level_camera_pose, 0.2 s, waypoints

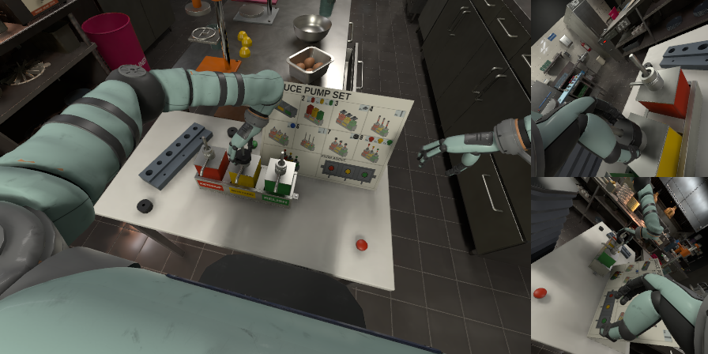R 393 416 286, 0 100 0, -88 0 48, 44, tips 12 11 105, 18 67 106, 3 67 106. L -70 515 399, 1 100 -1, 69 0 72, 41, tips 14 -11 105, 20 -64 105, 6 -64 105. Base. Head 14 57. Camera 704, 0 85 53, 100 1 0
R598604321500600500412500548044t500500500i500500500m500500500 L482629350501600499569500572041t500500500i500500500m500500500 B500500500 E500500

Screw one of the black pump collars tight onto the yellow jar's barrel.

L482629350500600500594500535026t498495500i500501500m500504499 E499500
